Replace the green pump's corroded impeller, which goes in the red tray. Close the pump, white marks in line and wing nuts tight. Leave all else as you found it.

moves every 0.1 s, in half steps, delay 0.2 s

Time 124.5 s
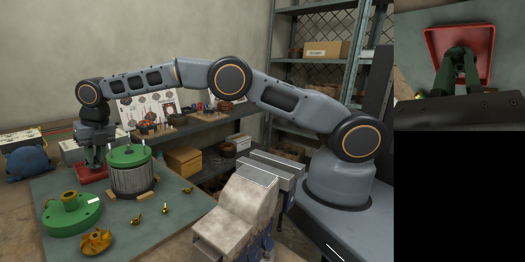C520 R424576392481598503573512567018e518517380

hold
hold
hold
R501500497500500500512
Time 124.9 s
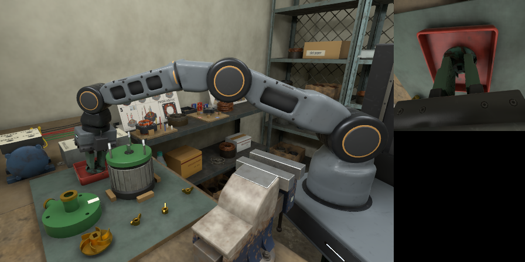C520 R424579392481598503573513567018e518517380

hold
hold
R502500499
hold
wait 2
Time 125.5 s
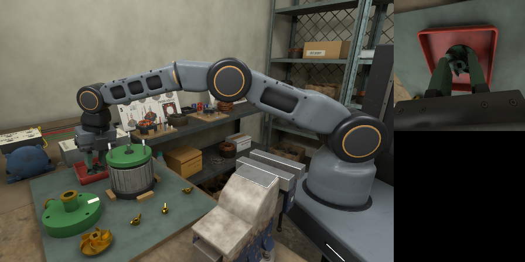C520 R424578392481598503573513567030e518517380

hold
R501484497
R502462496
R504436488498500508500
R506418477497500517500
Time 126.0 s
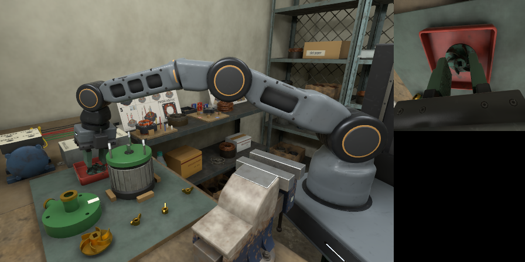C520 R424576392481598503573513567030e518517380

R515410454494500528500
R523418430493498536500
R531438410491498537500
R538458398492500532500
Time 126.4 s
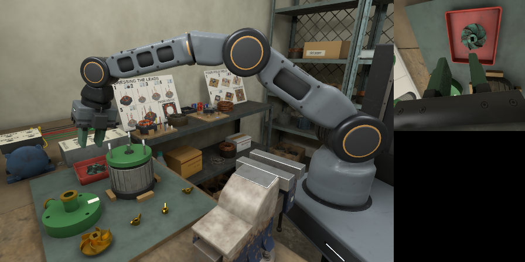C520 R426558385465594499570527566030e526503378

R542480393495500518500
R543496392
R545512391501500487500
R549524393503500469500
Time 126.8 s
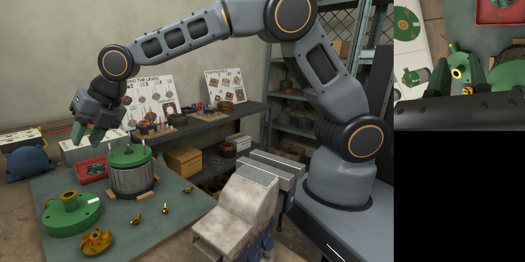C520 R435550363448585495563542565030e542487370

R548538396506500451500
R546548402505498439500
R541558413506498443500
R535558426505500456500
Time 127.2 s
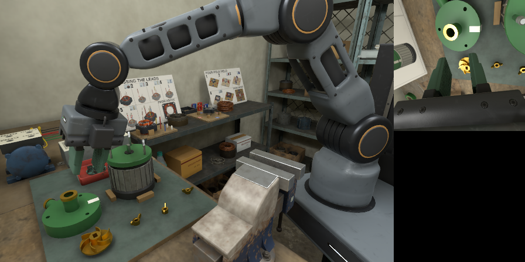C520 R446555339472596498571523566030e542488361

R524552450501500473500
R512542475501500487500
R505524489
R499508496499500498500
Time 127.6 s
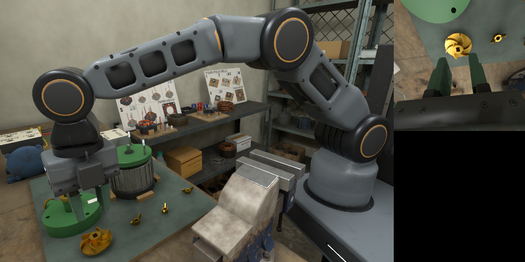C520 R453567326499600501575500567030e531500352

hold
hold
hold
hold
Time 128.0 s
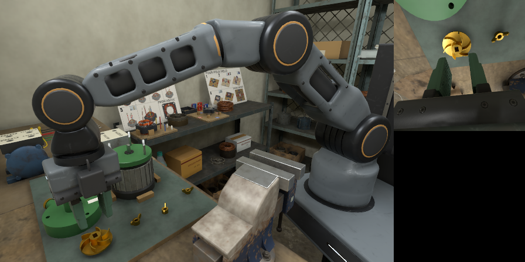C520 R454568326500600500575500567030e531500352

R493504500
hold
hold
hold
R496514498
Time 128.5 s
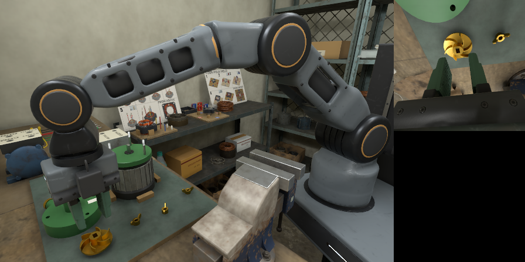C520 R453568326500600500575500567030e531501352

R496530498500502500500
R496542498500504500500
R495544496500504500500
R496536498
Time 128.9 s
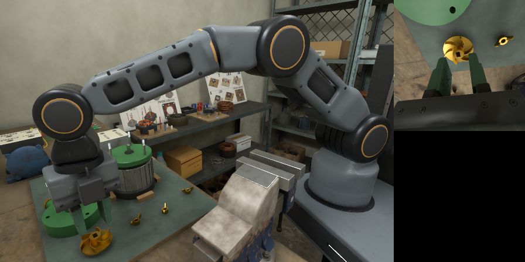C520 R453572326500600500575500566030e530502352

R496524498
R497512499
hold
hold
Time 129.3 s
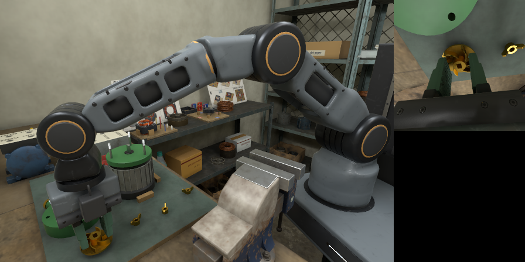C520 R452579326500600500576500565030e528504351

R499502498500500500470
hold
hold
hold
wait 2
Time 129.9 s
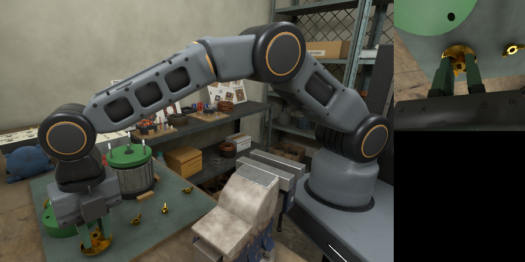C520 R452579325500600500576500565019e528504351

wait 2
R497486499
R497466499501500502500
R498444504499500510500
R494428509497500524500
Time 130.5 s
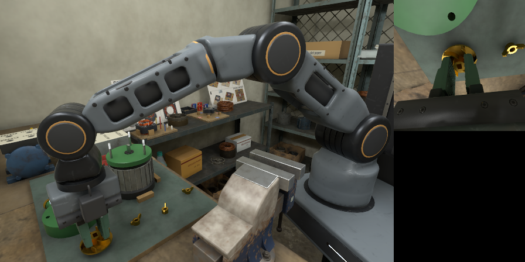C520 R452576326500600500576500565018e529503352

R492414527490500550500
R492404549487498571500
R499410570489498560500
R503424584495498532500
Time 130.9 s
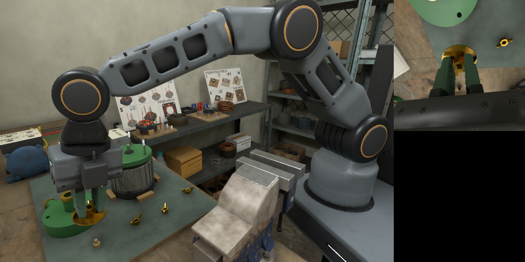C520 R451560330472596495572524564018e545486359

R505446595502498496500
R513462602507498464500
R517480602512498442500
R520496595513498433500
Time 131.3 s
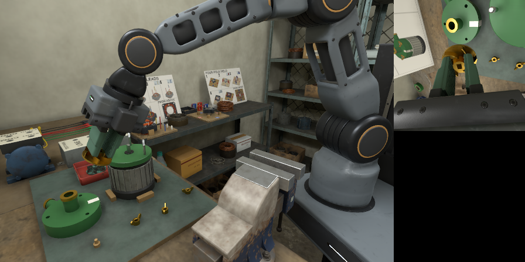C520 R452545347456589492566539565018e554479366

R514514572510498450500
R507528543506498472500
R505530518504500488500
R506524501
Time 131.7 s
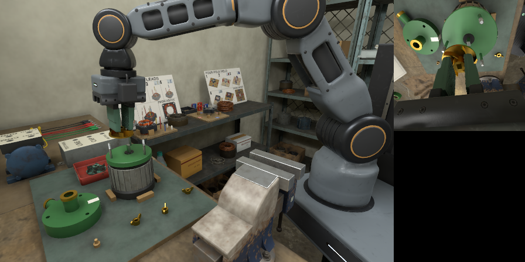C520 R456544369497600499574503567018e542487371

R504512492
R501506494
hold
hold
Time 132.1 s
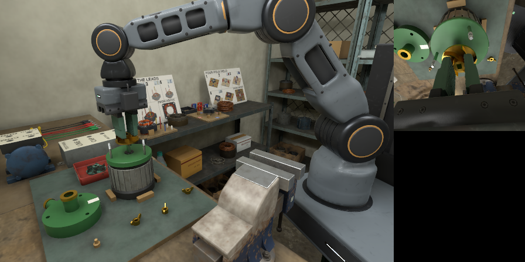C520 R457548370500600500574500567018e541487371

hold
hold
R494502499
R496502498
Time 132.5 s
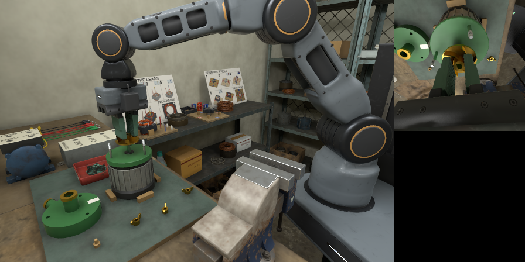C520 R457548370500600500574500567018e541488371

hold
hold
hold
hold
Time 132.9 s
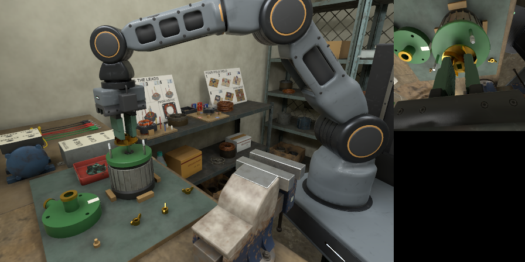C520 R456549371500600500574500567018e541487371

R501502497
R501502497
hold
hold
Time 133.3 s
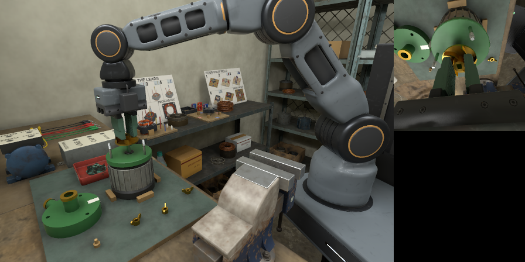C520 R457548370500600500574500567018e541487371

hold
hold
R502498496
R506498494
